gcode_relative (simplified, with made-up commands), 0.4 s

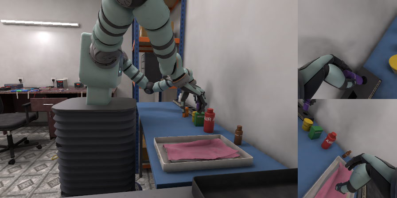R 402 -289 151, 0 0 -100, 100 1 0, 49, tips 12 9 104, 18 70 105, 4 70 105. L 594 99 102, -1 1 -100, -99 15 1, 16, tips 13 -23 105, 17 -52 106, 4 -52 106. Base. Camera 186 -861 308, 8 98 -19, 100 -8 1

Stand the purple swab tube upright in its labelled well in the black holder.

T1 G91 G1 X0.0 Y0.0 Z0.0 A0.0 B0.0 C0.0 S49.1
T2 G91 G1 X2.2 Y-2.9 Z-9.2 A0.0 B0.0 C0.0 S1.5
